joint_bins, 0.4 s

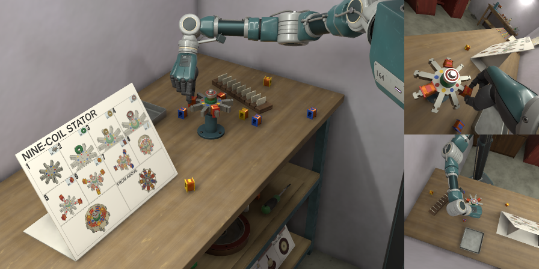R joints 16 61 -1 62 94 -87 -82, 449 -508 924, -3 2 -100, 52 86 0, 9, tips 15 30 124, 16 63 125, 7 45 63, -10 43 56, -22 41 51. Torso joints 783. Base. Camera 895 1049 1858, -25 -80 -55, -95 30 -1

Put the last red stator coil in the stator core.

116 130 135 137 131 131 131 0 128 128 128 128 128 128 128 128 128 128 128 128 128 128 128 128 128 128 128
